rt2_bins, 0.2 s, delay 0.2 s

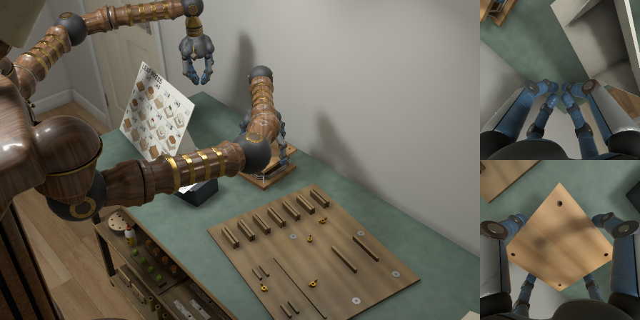R 821 -12 92, 0 0 -100, -7 100 0, 166, tips 0 -94 180, 92 -1 179, 0 91 180, -92 -1 179. L 822 337 238, 0 0 -100, -100 -8 0, 16, tips 0 18 179, 18 0 179, 0 -18 178, -18 0 179. Base. Camera -179 -1156 1193, 49 63 -60, 76 -64 -5

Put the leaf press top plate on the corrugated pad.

0 128 128 126 128 128 128 58 128 128 128 128 128 128 128 128 128 128 128 128 128 128 128 128 128 128 234 128 128 128 128 128 128 128 128 128 128 128 128 128 128 128
